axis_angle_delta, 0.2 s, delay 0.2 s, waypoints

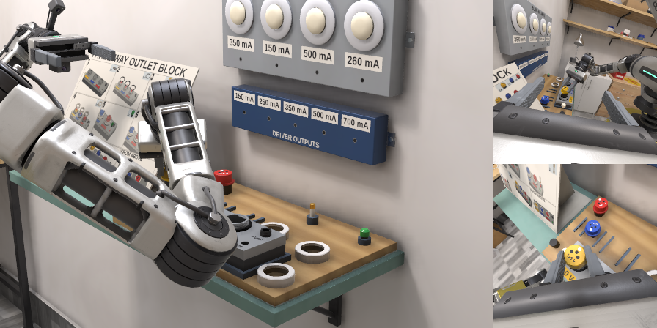R 419 -51 124, 37 56 -74, 84 -55 0, 36. L 386 207 293, 8 -99 -7, -100 -8 1, 110. Camera -225 -1053 506, 60 74 -30, 78 -63 0

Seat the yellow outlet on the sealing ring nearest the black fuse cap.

right position: 0.1 0.0 -0.2; rotation: 0.79 0.19 -0.59 0.1; gripper: 2.5
left position: 0.0 0.0 0.0
